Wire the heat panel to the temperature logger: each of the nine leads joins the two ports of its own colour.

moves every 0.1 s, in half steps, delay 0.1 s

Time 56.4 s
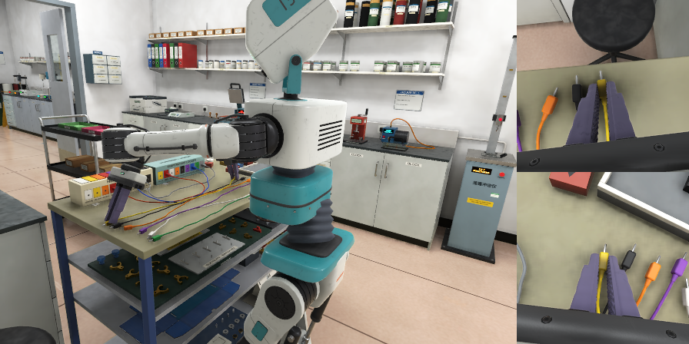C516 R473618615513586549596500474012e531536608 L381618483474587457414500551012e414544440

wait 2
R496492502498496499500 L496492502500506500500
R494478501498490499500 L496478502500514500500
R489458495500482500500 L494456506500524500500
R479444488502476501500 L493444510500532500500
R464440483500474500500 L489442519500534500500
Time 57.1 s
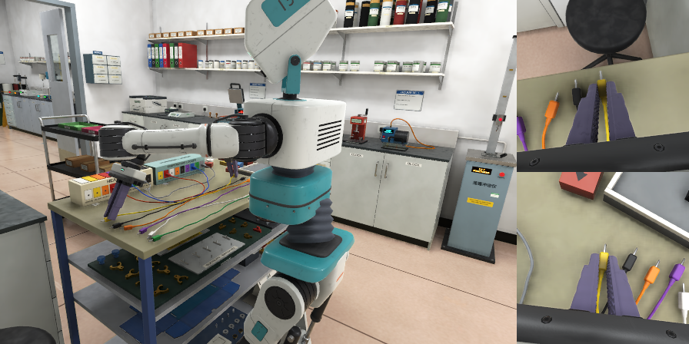C516 R471611615508587549599500484012e533532609 L380611484468587462422500563012e414539436

R450448478500474500500 L485448526500534500500
R441464472500474500500 L481462531500534500500
R437478472500472500500e465484484 L480478533500536500500
R435492471500472500500e462490481 L480492533500536500500
R436498469500472500500e468496483 L479500531500536500500
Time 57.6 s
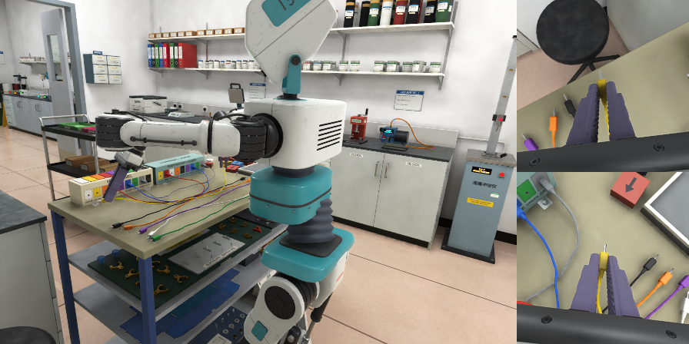C516 R456600608495587550600500510012e525528605 L376600492457587474448500585012e414534435

R438500470502472501500e466502482 L480502533500536500500
R437500472501474503500e471500483 L480498533500534500500
R436500469499474502500 L480498533502534501500
R436500469500472500500 L480500533502536501500
R436500469500472500500 L480500533500536500500
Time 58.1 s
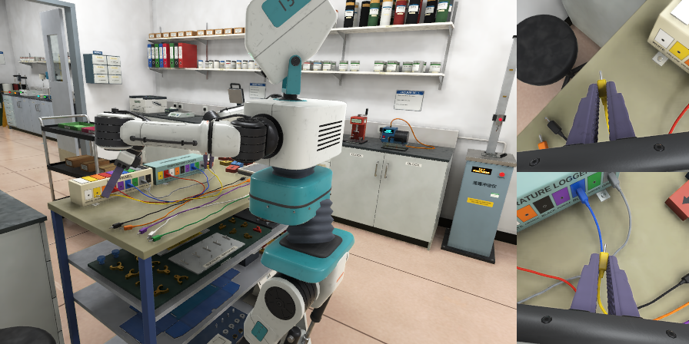C516 R438601600483587547594500535012e515528600 L370601501451587490480500598012e414534433

R436502469500472500500 L480500533500536500500
R435500471499472502500 L481500535502536501500
R437498472501472503500 L482500534502534501500
R438500470501472503500e474498478 L480500533500534500500
R436500469500474500500 L480500533500536500500
